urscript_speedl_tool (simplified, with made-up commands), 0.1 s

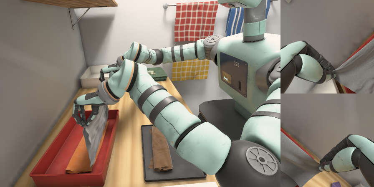R -167 269 663, -31 95 1, -95 -31 4, 0, tips 10 33 106, 14 43 105, 3 42 106. L -177 269 396, -32 95 1, 95 32 -3, 0, tips 10 -31 105, 14 -42 105, 3 -40 105. Base. Camera 1258, -2 43 90, 100 5 0

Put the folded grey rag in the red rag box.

right: speedl(in_tool([-0.002, 0.013, 0.068, -0.06, 0.00, 0.01]), a=5)
right: rq_move(255)
right: set_thumb([0.000, 0.000, 0.000])
right: set_index([0.000, 0.000, 0.000])
right: set_middle([0.000, 0.000, 0.000])
left: speedl(in_tool([0.003, -0.008, 0.069, 0.03, 0.01, 0.00]), a=5)
left: rq_move(255)
left: set_thumb([0.000, 0.000, 0.000])
left: set_index([0.000, 0.000, 0.000])
left: set_middle([0.000, 0.000, 0.000])
set_base([0.000, 0.000, 0.00])
